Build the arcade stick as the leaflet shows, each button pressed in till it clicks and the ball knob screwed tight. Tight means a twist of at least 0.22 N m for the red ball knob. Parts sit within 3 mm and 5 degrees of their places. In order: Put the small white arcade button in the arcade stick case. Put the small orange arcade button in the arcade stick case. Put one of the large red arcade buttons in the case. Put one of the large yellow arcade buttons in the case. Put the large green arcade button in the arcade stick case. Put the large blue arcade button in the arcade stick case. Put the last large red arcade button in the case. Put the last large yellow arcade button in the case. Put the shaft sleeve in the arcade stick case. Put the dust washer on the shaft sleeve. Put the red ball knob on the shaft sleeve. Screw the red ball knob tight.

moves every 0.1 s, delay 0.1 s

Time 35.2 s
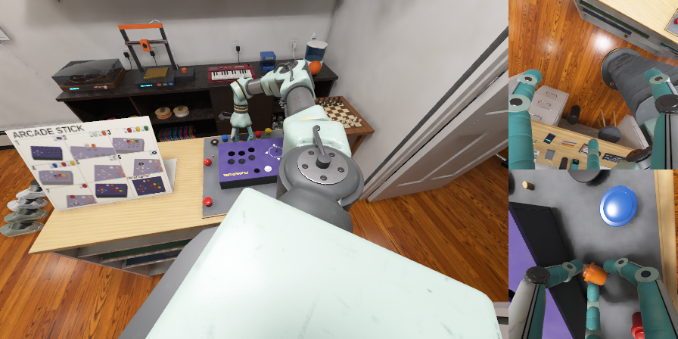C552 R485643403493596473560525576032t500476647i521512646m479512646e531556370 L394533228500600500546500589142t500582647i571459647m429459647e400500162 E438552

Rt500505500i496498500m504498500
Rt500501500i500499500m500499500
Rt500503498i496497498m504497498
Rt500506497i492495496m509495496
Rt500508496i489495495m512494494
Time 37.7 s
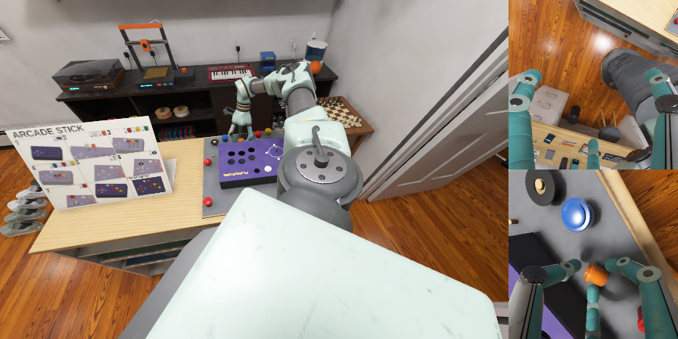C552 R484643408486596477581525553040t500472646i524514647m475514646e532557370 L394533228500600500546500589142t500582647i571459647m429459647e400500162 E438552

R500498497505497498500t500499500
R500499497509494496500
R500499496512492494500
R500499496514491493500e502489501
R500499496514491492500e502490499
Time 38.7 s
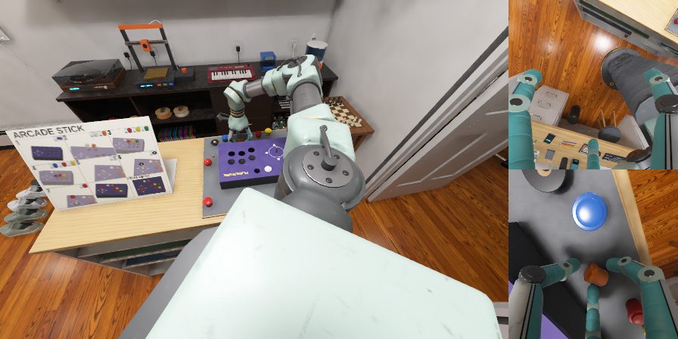C552 R484644407500600500572500569041t500471646i525514647m475514646e536553370 L394533228500600500546500589142t500582647i571459647m429459647e399500162 E438552

hold
R501498498500505500500
R502498499500509500500t500504500i496498500m503499500
R503498499500509500500t500505500m504498500
Ri496498500
Rt500505500i496497500m504498500
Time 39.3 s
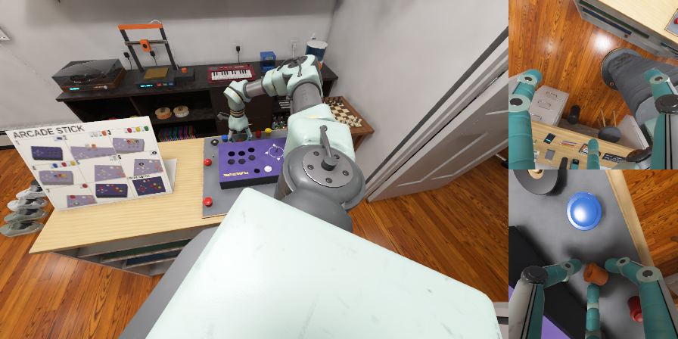C552 R484644407500600500577500564036t500474646i523513647m477513646e536553370 L394533228500600500546500589142t500582647i571459647m429459647e399500162 E438552

Rt500505500i496497500m504498500
Rt500505500i496497500m504498500
Rt500505500i495498500m504498500
Rt500501500i498500500m501500500
Rt500504498i494497497m506497497
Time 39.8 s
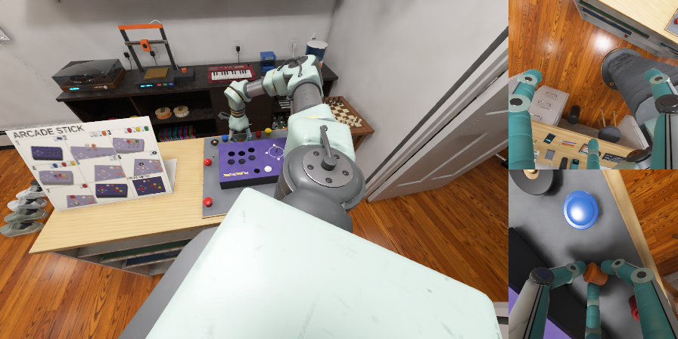C552 R485644407500600500578500562025t500480647i518510647m481511647e536553370 L394533228500600500546500589142t500582647i571459647m429459647e399500162 E438552

Rt500508496i489493494m511493494
Rt500510495i486492492m514492493
hold
hold
R500492498
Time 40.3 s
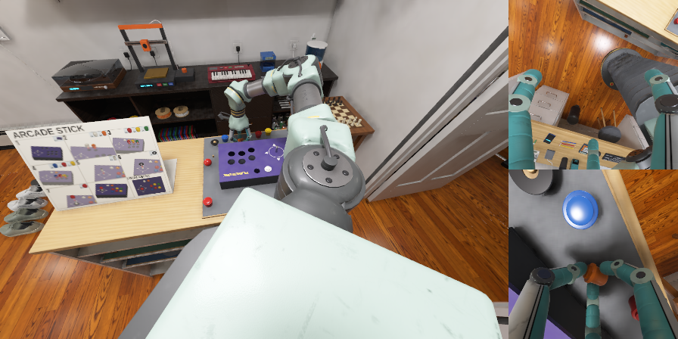C552 R485644407500600500578500563022t500482646i517509646m483510646e536553370 L394533228500600500546500589142t500582647i571459647m429459647e399500162 E438552

R500485498
R500480499m513494494
R500478499
R500478499
R500477498
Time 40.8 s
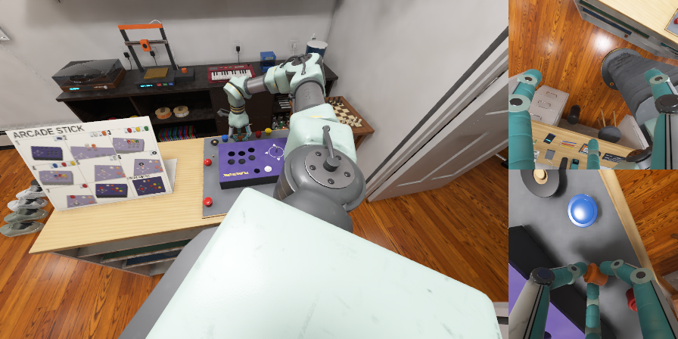C552 R484639407500600500578500563022t500482646i517509646m483510646e538551370 L394533228500600500546500589142t500582647i571459647m429459647e399500162 E438552

R501470499
R501462499
R501455499
R500455496
R499467486500502500500
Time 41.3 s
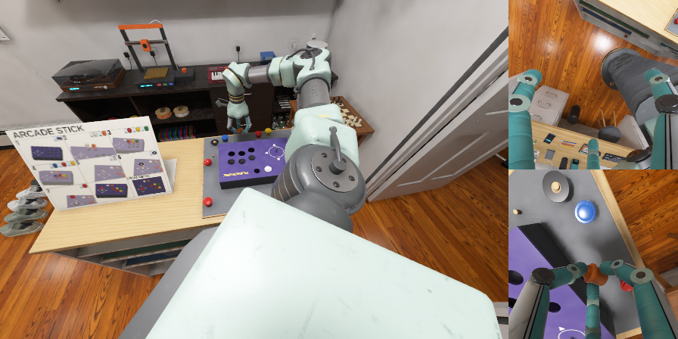C552 R484626407500600500578500563022t500482646i517509646m483510646e542548369 L394533228500600500546500589142t500582647i571459647m429459647e399500162 E438552

R498482474500505500500
R496493460500508500500
R496497452500510500500
R496498454500509500500
R497499462499508501500
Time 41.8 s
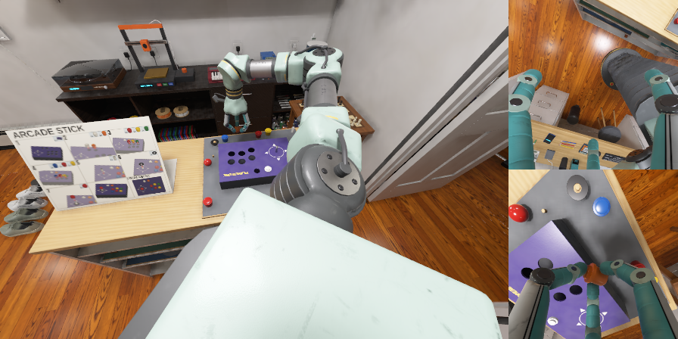C552 R483618399500600500582500558022t500482646i517509646m483510646e547548368 L394533228500600500546500589142t500582647i571459647m429459647e399500162 E438552

R499500477495505506500
R501502489492502512500
R503503497489501517500
R503503499489500519500 L501499499
R503503500489500520500
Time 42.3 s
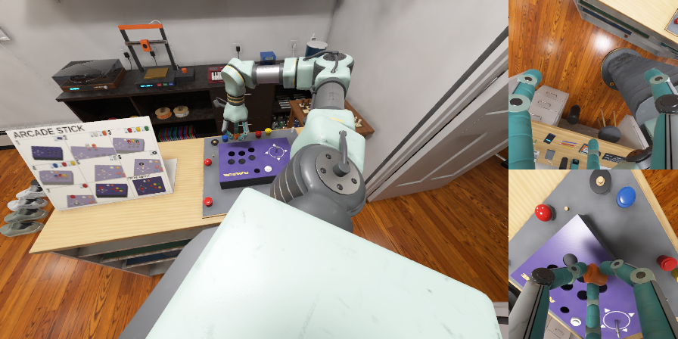C552 R482619387489599493586513550022t500482646i517509646m483510646e554550366 L394533228500600500546500589142t500582647i571459647m429459647e400500162 E438552

R502503500489500519500
R502503500489500519500
R502503500489500519500
R503504500489500520500
R503504500489500520500
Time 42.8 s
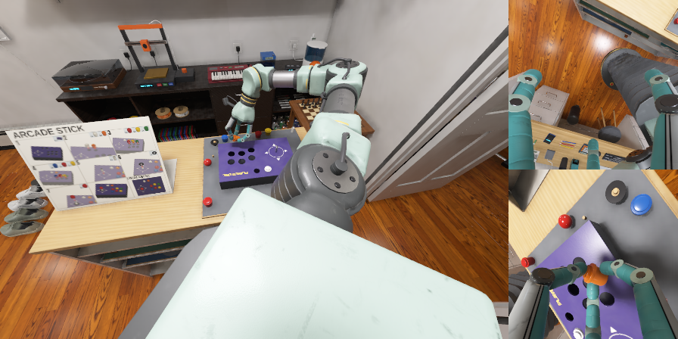C552 R482621387465591479579541546022t500482646i517509646m483510646e562553362 L393533228500600500546500589142t500582647i571459647m429459647e399500162 E438552

R503504500489500520500
R502504500489500519500
R501504500489501519500
R501504499489501519500
R501504499489501520500m514495494
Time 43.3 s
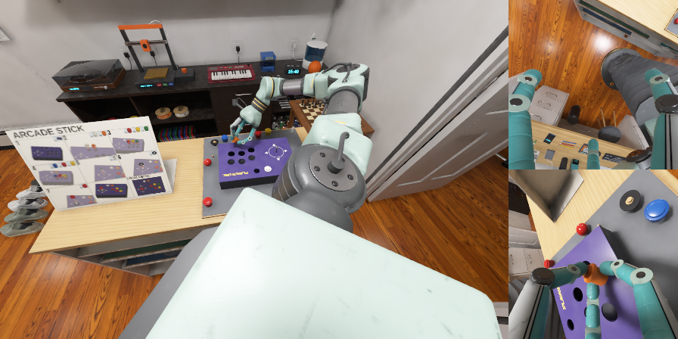C552 R482623387440571464561570536022t500482646i517509646m483510646e564554361 L393533228500600500546500589142t500582647i571459647m429459647e399500162 E438552

R502504500490500519500
R501506501493500514500
R500508500
R500508499
R501506498
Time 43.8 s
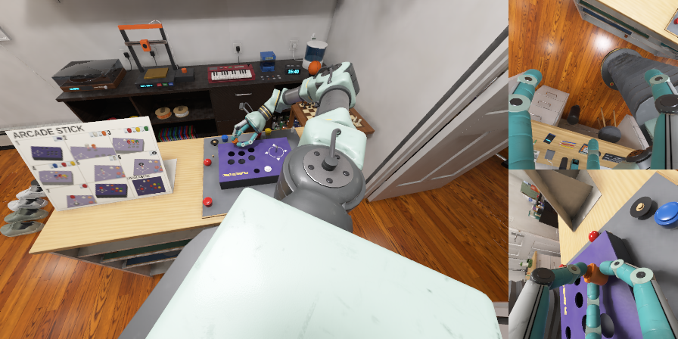C552 R482625387426551456544586526022t500482646i517509646m483510646e558555364 L393533228500600500546500589142t500582647i571459647m429459647e399500162 E438552

R501503498e496503501
Re497503501
hold
hold
hold
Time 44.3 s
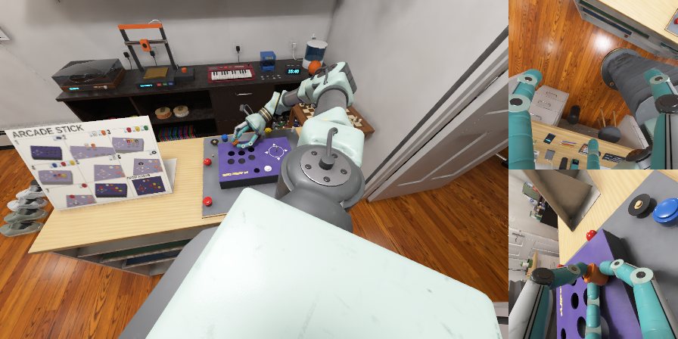C552 R482627387425550456543587525022t500482646i517509646m483510646e557556364 L393533228500600500546500589142t500582647i571459647m429459647e399500162 E438552

Rt500506497i490495495m510496495
Rt500502499i496498499m503498499
R500498498t500499500i501500500m499500500
Rt500498500i502501500m498501500
Rt500497500i502502500m498502500
Rt500496500i503502500m497502500
Rt500494500i505503500m495503500
Rt500495500m496502500
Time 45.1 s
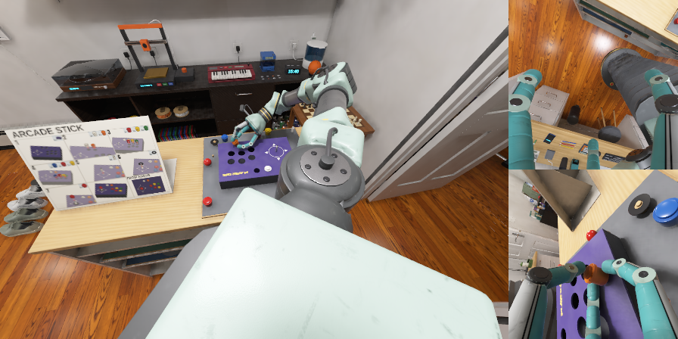C552 R482627387425550456543587525028t500479646i520511646m480511646e557556364 L393533228500600500546500589142t500582647i571459647m429459647e399500162 E438552

Rt500496500i503502500
hold
R501498499
R505495501t500499501
R509491504
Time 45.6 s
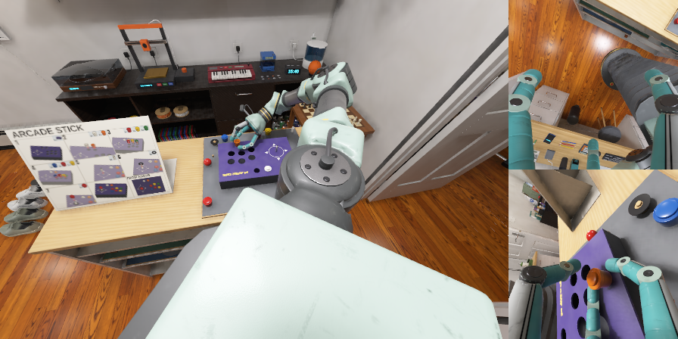C552 R482627387425550456543587525039t500472646i524514647m476514646e557556364 L393533228500600500546500589142t500582647i571459647m429459647e399500162 E438552

R513488506
R515487507
R516486507
R515486507500500499500
R508487503503500494500
